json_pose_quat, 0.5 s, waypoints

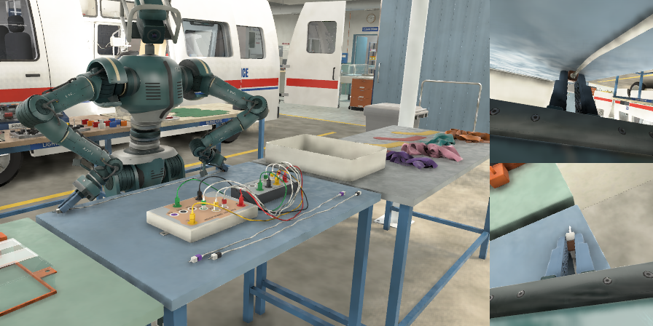R 154 -455 15, -18 -79 -59, -98 22 0, 12. L 172 282 15, -5 81 -59, -100 -7 0, 12. Base. Camera 1469 -1053 523, -64 73 -25, 75 66 2
{"right": {"position": [0.154, -0.455, 0.015], "rotation": [0.353, 0.557, -0.696, 0.282], "gripper": 0.012}, "left": {"position": [0.172, 0.282, 0.015], "rotation": [0.309, -0.651, 0.609, 0.331], "gripper": 0.012}, "base": [0.000, 0.000, 0.000]}

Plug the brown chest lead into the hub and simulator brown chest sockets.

{"right": {"position": [0.171, -0.444, 0.059], "rotation": [0.313, 0.561, -0.723, 0.254], "gripper": 0.000}, "left": {"position": [0.173, 0.277, 0.059], "rotation": [0.293, -0.703, 0.579, 0.291], "gripper": 0.000}}
